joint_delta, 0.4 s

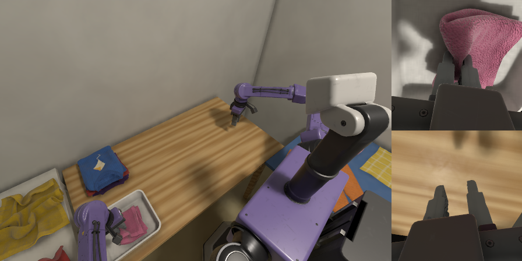R joints 126 70 51 105 -48 -97 47, 477 -356 102, -1 5 -100, 22 -97 -6, 28. L joints 100 83 72 103 -52 -96 40, 453 411 48, -2 -17 -99, -13 -98 17, 12. Torso joints 642. Base. Camera 86 362 865, 48 -48 -73, -70 -71 1

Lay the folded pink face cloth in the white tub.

L489496488496470526487494 B500500500
